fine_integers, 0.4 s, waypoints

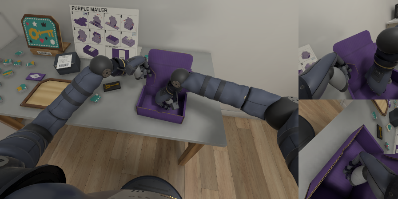R 508 -5 14, 12 -37 -92, 3 93 -37, 0, tips 12 39 121, 23 43 123, 6 50 124, -10 42 60, -21 40 54. L 556 101 168, 17 -46 -87, -90 28 -33, 0, tips 21 -44 80, 16 -54 126, 6 -44 75, -10 -40 66, -22 -39 60. Base. Camera 120 14 602, 58 11 -81, 19 -98 0
50774,-508,1441,166,29661,-5709,0,1161,3903,12130,2292,4273,12295,606,4960,12388,-1017,4160,6025,-2131,4026,5435,55601,10093,16762,16496,-24134,7447,0,2121,-4368,8036,1621,-5357,12619,632,-4370,7454,-1016,-4016,6635,-2211,-3916,5986,0,0,0

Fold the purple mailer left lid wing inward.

50684,-886,648,144,29721,-5809,0,1298,4158,12104,2643,5111,12658,613,5006,12421,-1025,4154,6034,-2086,4031,5437,51670,13437,15481,16318,-21500,6376,0,2120,-4378,8014,1650,-5140,12550,631,-4376,7453,-981,-4017,6725,-2137,-3878,5932,3,0,6
